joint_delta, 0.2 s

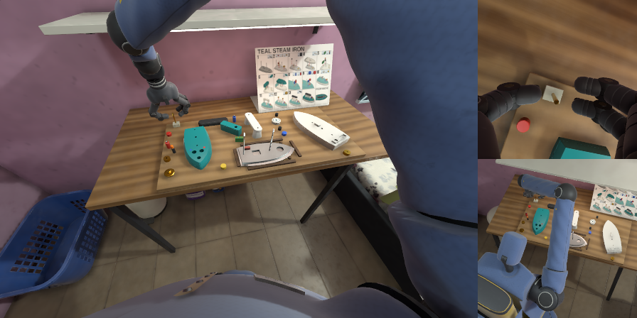R joints 128 -13 -120 89 -50 17 -106, 753 330 72, 33 9 -94, 51 -86 10, 38, tips 0 -31 158, 15 30 160, -15 30 160. Torso joints 465. Base. Head 3 48. Camera 134 3 479, 67 3 -75, 5 -100 0

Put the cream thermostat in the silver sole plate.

R496498498495500508494501t500500501i500501500m500500500 B500500500 E500500
